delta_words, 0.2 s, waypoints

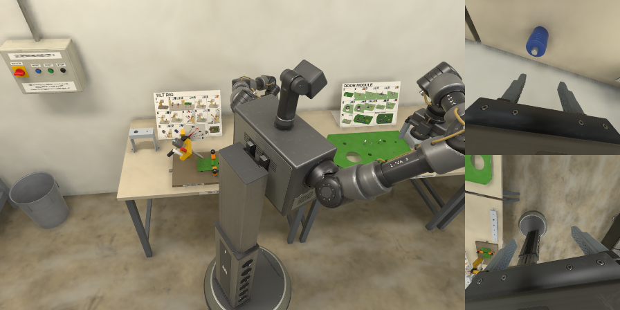R 650 689 740, 0 100 0, 52 0 -85, 110. L 259 1187 1652, -5 85 52, -98 5 -18, 64. Base. Camera 1341, 2 71 70, 100 -3 0

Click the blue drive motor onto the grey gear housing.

R right 0 L right 28 down 24 away 4 tipaway 2 cw 3 tipleft 3 B500500500
